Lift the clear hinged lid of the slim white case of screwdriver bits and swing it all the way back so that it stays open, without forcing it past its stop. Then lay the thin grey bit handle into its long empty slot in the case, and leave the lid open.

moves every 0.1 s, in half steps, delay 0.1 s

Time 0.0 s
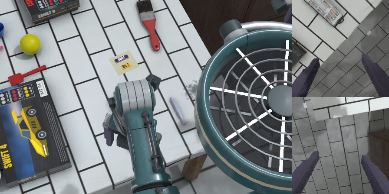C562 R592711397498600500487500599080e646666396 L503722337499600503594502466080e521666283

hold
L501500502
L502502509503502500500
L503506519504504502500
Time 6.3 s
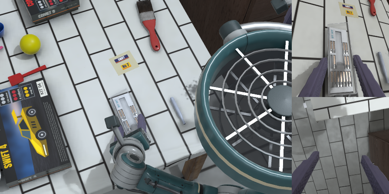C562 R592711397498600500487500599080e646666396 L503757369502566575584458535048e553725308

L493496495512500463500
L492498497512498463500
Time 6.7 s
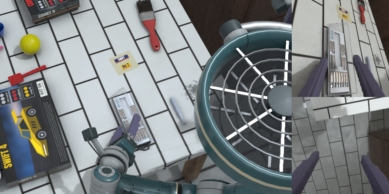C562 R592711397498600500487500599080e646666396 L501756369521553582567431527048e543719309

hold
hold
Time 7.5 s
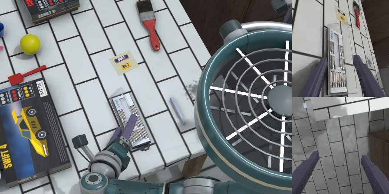C562 R592711397498600500487500599080e646666396 L501756368527546585558422524053e538715309

L500502500497498505500
L504502502492500518500
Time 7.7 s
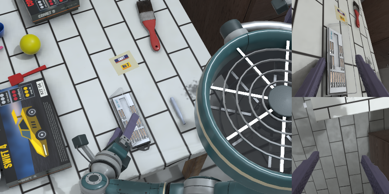C562 R592711397498600500487500599080e646666396 L501755368526546585559423524056e538715309

L508504503487500530500
L510506505485500537500
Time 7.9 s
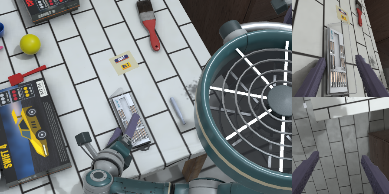C562 R592711397498600500487500599080e646666396 L501756368522551583565428527056e541717309

L510508505486500539500
L504508502486500536500
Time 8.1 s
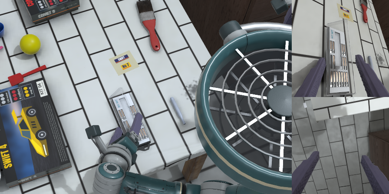C562 R592711397498600500487500599080e646666396 L502756369515559579574440531056e547721309

L499506498485500537500
L492502497485500537500
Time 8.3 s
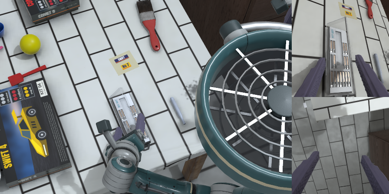C562 R592711397498600500487500599080e646666396 L503757369506564576581452534056e551724309

L485494495486500539500
L478482493486500539500
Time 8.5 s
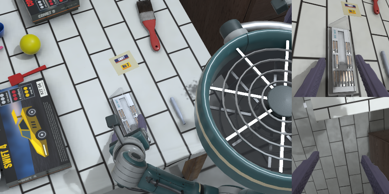C562 R592711397498600500487500599080e646666396 L502757369499568573585462536056e554725308

L472474490485500537490
L471470488485500537500e501500483
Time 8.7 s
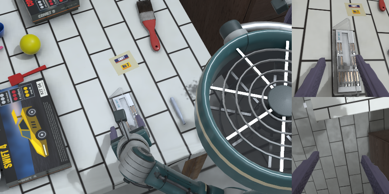C562 R592711397498600500487500599080e646666396 L499755368487572568590480538056e556726307

L471472488486500533478
L470480487493500519500
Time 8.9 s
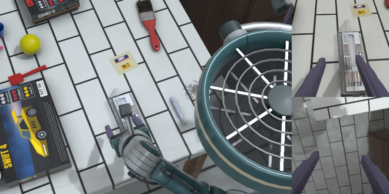C562 R592711397498600500487500599080e646666396 L496752366478573564592494539054e557726305

L467490486498500507473
L464500486
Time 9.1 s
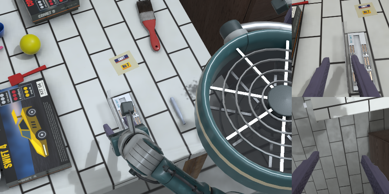C562 R592711397498600500487500599080e646666396 L493750365474573563592500539036e556726304

L465508491
L468516496
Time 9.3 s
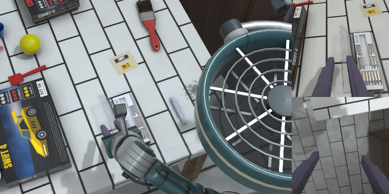C562 R592711397498600500487500599080e646666396 L489750363473573563592500539022e554725304

L469522504
L471526509
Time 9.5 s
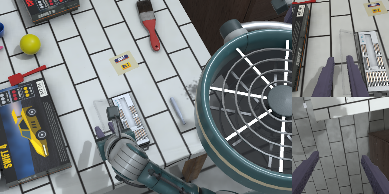C562 R592711397498600500487500599080e646666396 L487752363474573563592500539022e551724304

L477528510
L484524506
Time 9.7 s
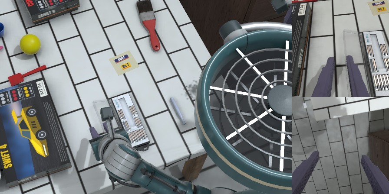C562 R592711397498600500487500599080e646666396 L483755364474573563592500539022e549723305

L491518502
L497510500
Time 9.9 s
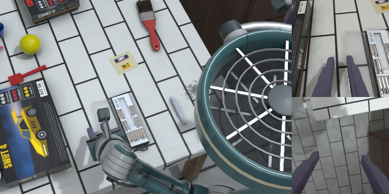C562 R592711397498600500487500599080e646666396 L482758365474573563592500539022e548722306

hold
hold
